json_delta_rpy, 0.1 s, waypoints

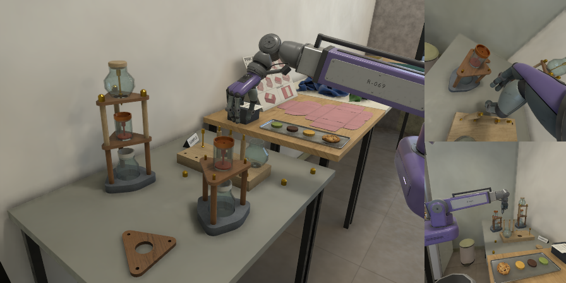R 604 31 263, -1 2 -100, 59 81 2, 32, tips 15 22 122, 24 69 123, 6 69 123, -9 31 78, -18 32 70. Base. Camera 355 941 587, 32 -86 -40, -93 -36 2

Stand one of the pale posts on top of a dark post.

{"arm": {"position": {"x": -2.2, "y": -31.8, "z": -24.7}, "rotation": {"roll": -1.3, "pitch": -0.5, "yaw": -3.5}, "grip": 0.31, "thumb": {"thumb_x": -0.1, "thumb_y": 1.6, "thumb_z": 0.2}, "index": {"index_x": 0.0, "index_y": -0.7, "index_z": 0.0}, "middle": {"middle_x": 0.0, "middle_y": -0.5, "middle_z": 0.2}, "ring": {"ring_x": 0.1, "ring_y": 0.4, "ring_z": -1.0}, "little": {"little_x": 0.8, "little_y": 0.0, "little_z": 0.3}}, "base": {"forward": 0.9, "left": -0.2, "turn_left": 0.0}}
